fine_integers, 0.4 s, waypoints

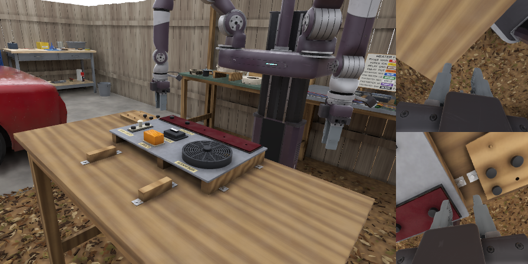R 312 -374 102, -1 0 -100, -26 -97 0, 36. L 247 345 132, 0 0 -100, -85 -53 0, 35. Base. Camera 1048 528 413, -70 -63 -35, -68 73 5
31156,-37381,10202,-31121,4045,113,3607,24702,34458,13234,-27410,15291,-11,3451,0,0,0

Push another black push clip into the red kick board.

31847,-47666,8702,-31179,4099,2,3607,24674,34494,13303,-27439,15299,-114,3451,-31,8,0
